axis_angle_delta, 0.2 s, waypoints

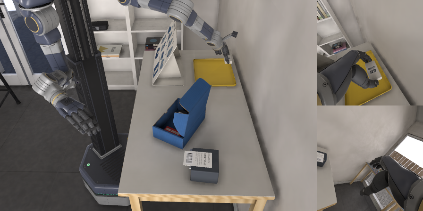R 501 -290 1110, 58 7 -81, 81 11 58, 88, tips 15 -5 125, 21 98 126, 4 98 125, -12 99 122, -28 99 105. L 379 632 959, 29 30 -91, 68 -73 -2, 65, tips 15 -7 124, 23 -87 126, 6 -86 126, -10 -43 56, -22 -42 51. Base. Camera 1172 -515 1768, -60 47 -65, 65 76 -5

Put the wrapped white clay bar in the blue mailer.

right position: 0.0 0.0 0.0; rotation: 0.94 0.32 0.16 0.1; thumb: 0.0 0.0 0.0; index: 0.0 0.0 0.0; middle: 0.0 0.0 0.0; ring: 0.0 0.0 0.0; little: 0.0 0.0 0.0
left position: 0.7 -2.8 0.3; rotation: 0.03 0.18 -0.98 9.1; gripper: 5.1; thumb: 0.1 -1.7 -0.1; index: -0.1 0.9 0.0; middle: 0.0 1.0 -0.1; ring: 0.0 0.0 0.0; little: 0.0 0.0 0.0
base: 0.0 0.0 0.0
